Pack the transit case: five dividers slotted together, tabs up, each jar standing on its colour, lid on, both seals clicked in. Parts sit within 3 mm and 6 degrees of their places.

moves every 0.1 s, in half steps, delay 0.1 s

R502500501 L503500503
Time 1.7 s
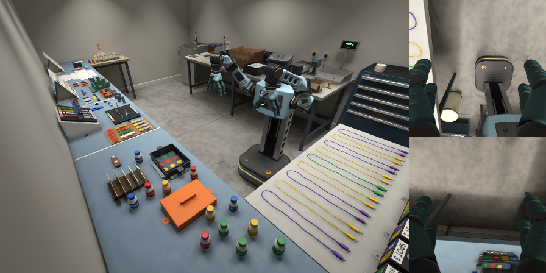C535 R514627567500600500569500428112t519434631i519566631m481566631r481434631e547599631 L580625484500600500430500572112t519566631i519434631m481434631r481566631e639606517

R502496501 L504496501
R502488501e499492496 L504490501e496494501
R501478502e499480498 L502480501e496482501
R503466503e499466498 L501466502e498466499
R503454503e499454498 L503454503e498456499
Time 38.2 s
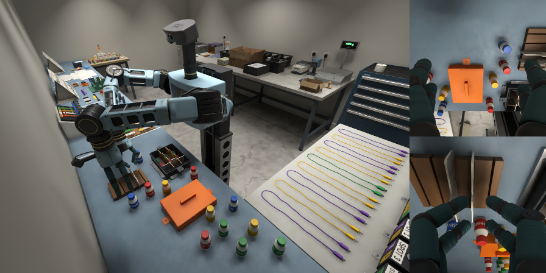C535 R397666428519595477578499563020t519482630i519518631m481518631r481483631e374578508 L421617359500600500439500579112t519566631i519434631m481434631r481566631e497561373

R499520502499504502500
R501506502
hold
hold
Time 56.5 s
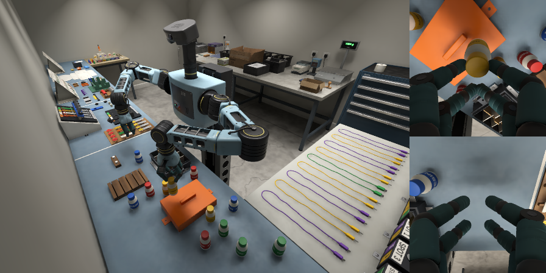C535 R379656487500600500438500579018t519483631i519517631m481517631r481483631e381585562 L457647390501600499401501512023t519519631i519480631m481494630r481505630e529589366

L443498665
L448498668
L450500669
L453500667502500501500e320484560
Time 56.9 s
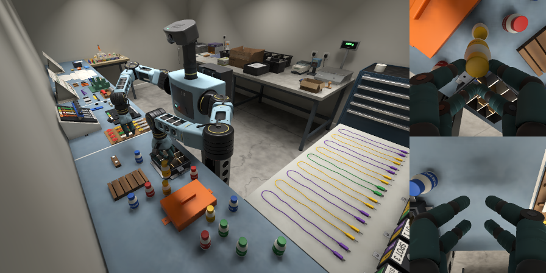C535 R379656487500600500438500579018t519483631i519517631m481517631r481483631e381585562 L445646419500600499401500512023t519519631i519480631m481494630r481505630e495584366

L456504656
L463506635
L474516599
L486522560
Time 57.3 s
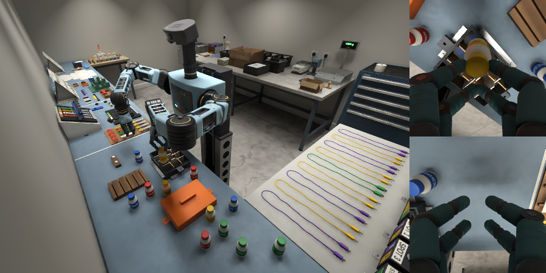C535 R379656487500600500438500579018t519483631i519517631m481517631r481483631e381585562 L439647441501600499401501513023t519519631i519480631m481494630r481505630e475583375

L496520528
hold
L501504502
hold
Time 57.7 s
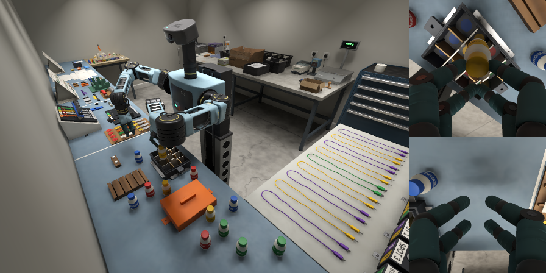C535 R379656487500600500438500579018t519483631i519517631m481517631r481483631e381585562 L437650449500600500401501512023t519519631i519480631m481494630r481505630e468584380

hold
hold
hold
hold
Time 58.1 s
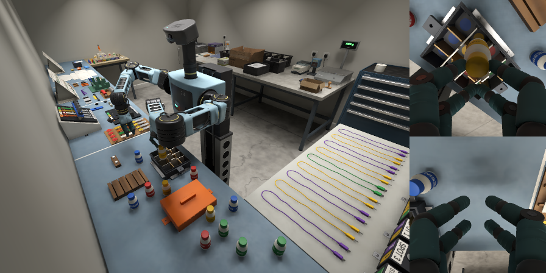C535 R379656487500600500438500579018t519483631i519517631m481517631r481483631e381585562 L436650449500600500401500512023t519519631i519480631m481494630r481505630e468584380

L506500495
hold
hold
hold
hold
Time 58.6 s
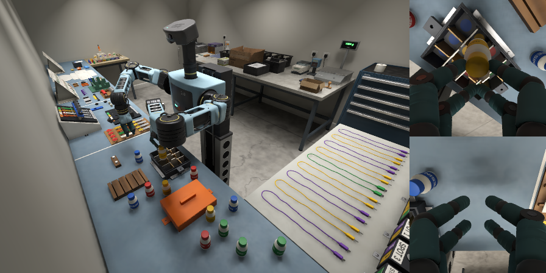C535 R379656487500600500438500579018t519483631i519517631m481517631r481483631e381585562 L437650448500600500401500512023t519519631i519480631m481494630r481505630e468585380

L499500498
L497502497
L497510497
L499520498
L501534498
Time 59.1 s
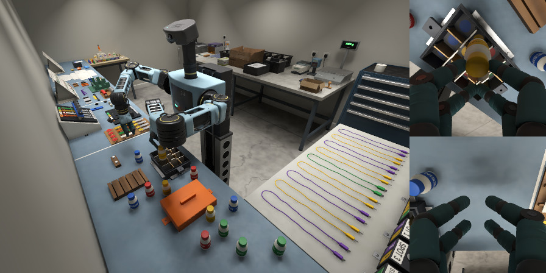C535 R379656487500600500438500579018t519483631i519517631m481517631r481483631e381585562 L436651448500600500401500512023t519519631i519480631m481494630r481505630e468585380

L502548499
L504556499
L504560499
L502562501
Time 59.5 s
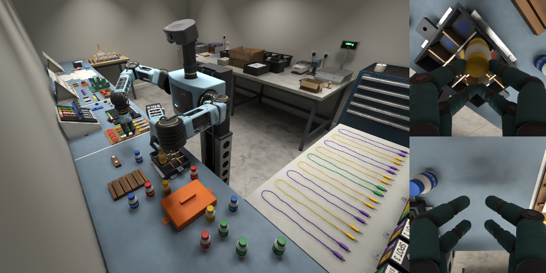C535 R379656487500600500438500579018t519483631i519517631m481517631r481483631e381585562 L436658448501600500401501512023t519519631i519480631m481494630r481505630e468588380

L502560501
L502552501
L504540499
L504528499
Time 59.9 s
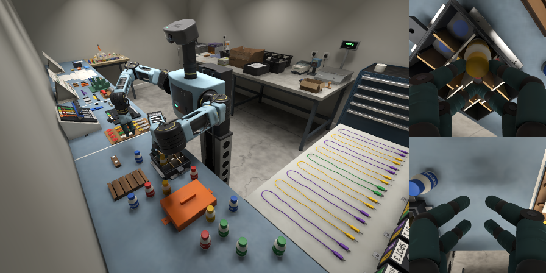C535 R379656487500600500438500579018t519483631i519517631m481517631r481483631e381585562 L436667448501600500401501512023t519519631i519480631m481494630r481505630e466593381

L504516499
hold
hold
L502500501
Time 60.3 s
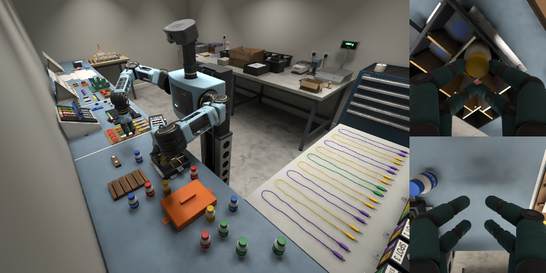C535 R379656487500600500438500579018t519483631i519517631m481517631r481483631e381585562 L436671448500600500401500512023t519519631i519480631m481494630r481505630e466595381

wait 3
Lt500495499i500510497m500507497r500493497
L502498499t500499500i500499500m500501500r500501500
L502496499t500502500i500498500m500498500r500502500
Lt500504500i500496500m500496500r500504500
L502492499t500511500i500491500m500484500r500515500
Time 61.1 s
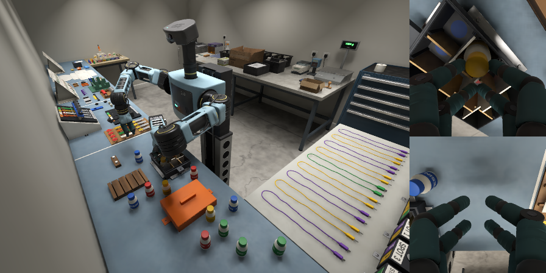C535 R379656487500600500438500579018t519483631i519517631m481517631r481483631e381585562 L436671448500600500401500512026t519520631i519478631m481492631r481507631e466595381

L502484501t500512500i500490500m500481501r500521501
L502468499t500505500i500495500m500484501
L502454494i500500499m500491500r500511500
L497448476t500498500i500501500
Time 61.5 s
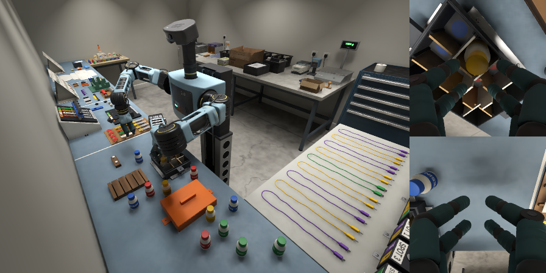C535 R379656487500600500438500579018t519483631i519517631m481517631r481483631e381585562 L436669448500600500401500512046t519531631i519469631m481476631r481524631e466594381

L492454451i500501500
L484468416m500499500e559474458
L479482385e576476450
L475492363e587486449
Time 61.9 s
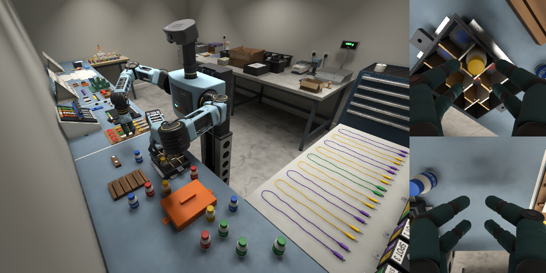C535 R379656487500600500438500579018t519483631i519517631m481517631r481483631e381586562 L434661439500600500401500512043t519529631i519471631m481472631r481529631e475589375

L472498353e582494458
L473506358
L475512369
L481524398
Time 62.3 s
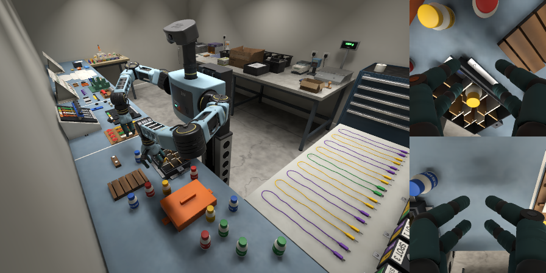C535 R379656487500600500438500579018t519483631i519517631m481517631r481483631e381586562 L429661416500600501401500512043t519529631i519471631m481472631r481529631e488589368

L490532432
L494526465
L498514485
hold
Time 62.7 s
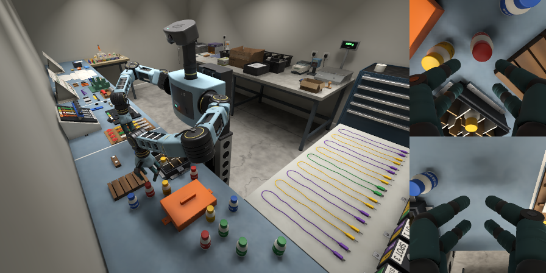C535 R379656487500600500438500579018t519483631i519517631m481517631r481483631e381586562 L427665405500600501401500512043t519529631i519471631m481472631r481529631e490590367

hold
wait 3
L501500502
hold
hold
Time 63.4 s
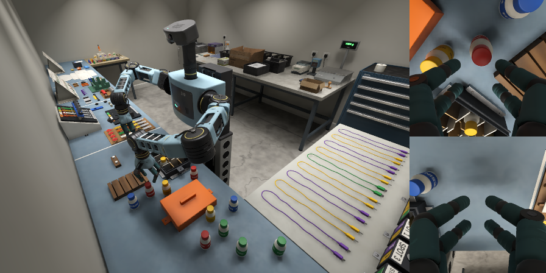C535 R379656487500600500438500579018t519483631i519517631m481517631r481483631e381586562 L427666405500600500401500512043t519529631i519471631m481472631r481529631e490591367

hold
L496516499t500495500i500505500m500505500r500495500
L493530496
L493536496t500495500i500505500m500505500r500495500
L497530497t500495500i500505500m500505500r500495500
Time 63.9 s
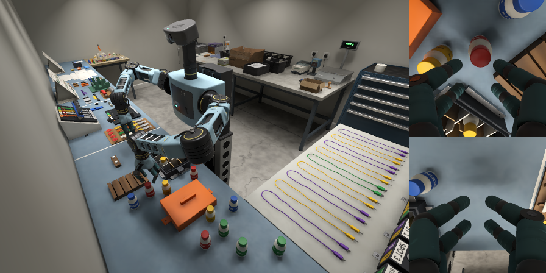C535 R379656487500600500438500579018t519483631i519517631m481517631r481483631e381586562 L426669405500600500401500513035t519525631i519475631m481475631r481525631e489592368

L500520500t500495500i500505500m500505500r500495500
L502510501t500495500i500505500m500505500r500495500
L502504501t500497500i500505500m500505500r500495500
Lt500501500i500500499m500505500r500495500
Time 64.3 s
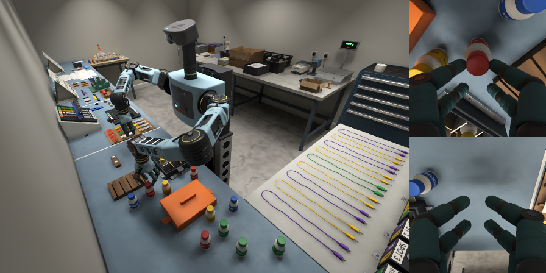C535 R379656487500600500438500579018t519483631i519517631m481517631r481483631e381586562 L425672404500600500401500512026t519520631i519479631m481481631r481520631e488594368

Lt500501500m500505500r500495500
Lm500505500r500495500
Lm500505500r500495500
Li500499501m500505500r500495500
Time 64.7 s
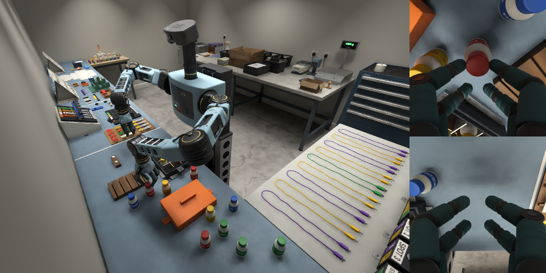C535 R379656487500600500438500579018t519483631i519517631m481517631r481483631e381586562 L425672404500600500401500512027t519521631i519478631m481486631r481515631e488594368

Lm500505500r500495500
Lm500505500r500495500
Lm500505500r500495500
Lt500498499i500502499m500501499r500499499
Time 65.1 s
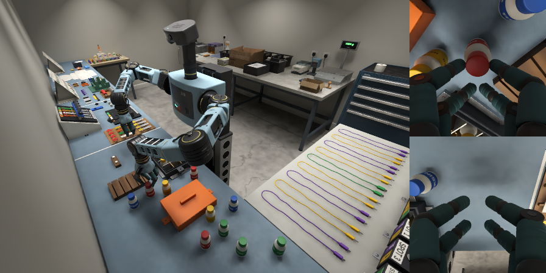C535 R379656487500600500438500579018t519483631i519517631m481517631r481483631e381586562 L425672404500600500401500512028t519521631i519477631m481492631r481509631e488594368

Lt500494498i500509497m500507497r500494497
Lt500490497i500515495m500512494r500488494
Lt500488496i500518494m500516492r500485492
hold
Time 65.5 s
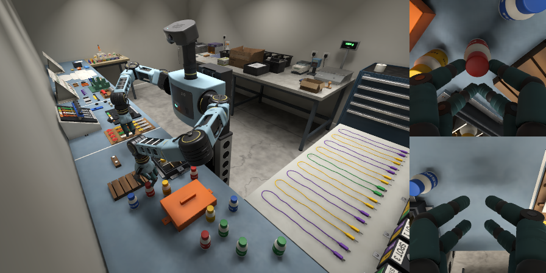C535 R379656487500600500438500579018t519483631i519517631m481517631r481483631e381586562 L425672404500600500401500512024t519519631i519479631m481494630r481506630e488594368

Lr500486493
Lt500490497
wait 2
L502488501
L502470501
L502438501
L503406503
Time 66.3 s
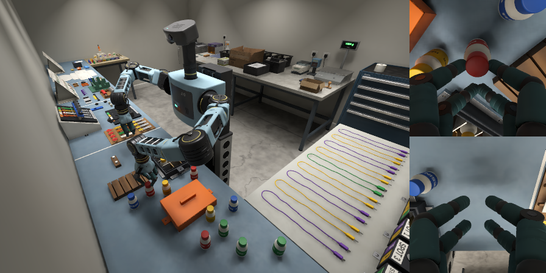C535 R379656487500600500438500579018t519483631i519517631m481517631r481483631e381586562 L425671404500600500401500512023t519519630i519480631m481495630r481506630e489593368

L504388516e509450499
L504388535e496446505
L507408565
L509436599
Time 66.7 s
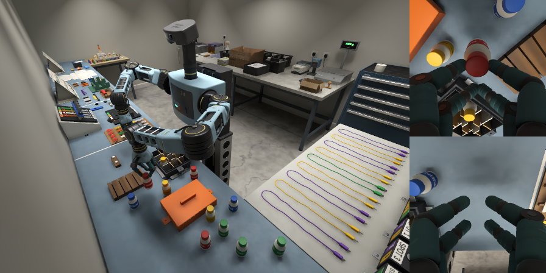C535 R379656487500600500438500579018t519483631i519517631m481517631r481483631e381585562 L426655406500600500401500512023t519519630i519480631m481495630r481506630e490586368

L511462629
L511482648
L514494659
L513498661
